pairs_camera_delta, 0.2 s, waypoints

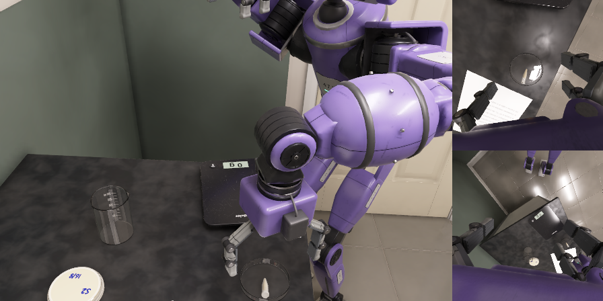R 13 -307 880, 0 82 57, 65 43 -63, 128. L 72 181 693, -2 80 61, 91 -23 34, 128. Camera 1568, 0 -82 -57

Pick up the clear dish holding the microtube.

R: position x=+0 y=+0 z=+0 grip=+1 | L: position x=-4 y=+4 z=-2 rotation rx=-2.0 ry=+0.2 rz=-1.1
